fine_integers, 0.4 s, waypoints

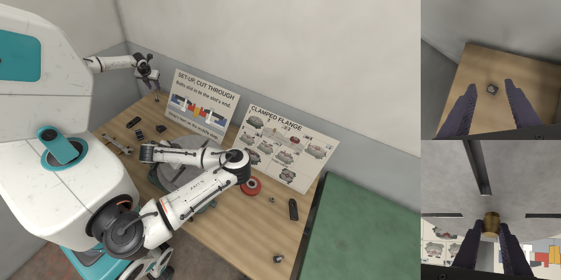R 428 -85 139, 70 -11 -71, 17 99 1, 29. L 686 460 113, 36 20 -91, 48 -88 0, 48. Base. Camera 59 -430 862, 53 36 -77, 61 -79 6
42827,-8529,13891,1986,23510,-733,2897,68622,46032,11341,-28811,-7343,-6177,4800,0,0,0

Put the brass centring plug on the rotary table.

42827,-8529,13291,1983,23533,-733,30,68640,46125,11260,-28811,-7342,-6172,4800,13,2,2
